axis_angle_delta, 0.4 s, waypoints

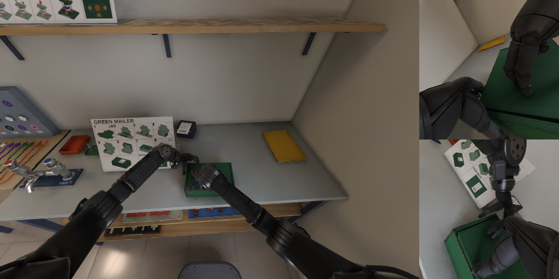R 465 54 93, -2 -1 -100, 90 43 -2, 60, tips 14 4 105, 20 77 106, 5 76 105, -9 33 53, -18 32 48. L 562 97 58, -16 -18 -97, -65 76 -4, 81, tips 13 10 103, 17 -85 105, 3 -90 105, -11 -90 102, -24 -88 85. Base. Head 0 45. Camera 135 0 704, 71 0 -71, 0 -100 0

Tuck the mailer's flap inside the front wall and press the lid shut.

right position: 0.3 0.0 -0.9; rotation: -0.38 0.93 0.02 4.5; gripper: 6.6; thumb: -0.2 -0.3 0.0; index: 0.0 0.3 -0.1; middle: 0.0 0.3 0.1; ring: 0.0 0.0 0.2; little: 0.0 0.0 0.1
left position: -0.1 0.1 -0.1; rotation: 0.04 -0.27 -0.96 0.3; thumb: 0.0 0.0 0.0; index: 0.1 0.7 0.1; middle: 0.0 0.0 0.0; little: 0.0 0.0 0.0
base: 0.0 0.0 0.0
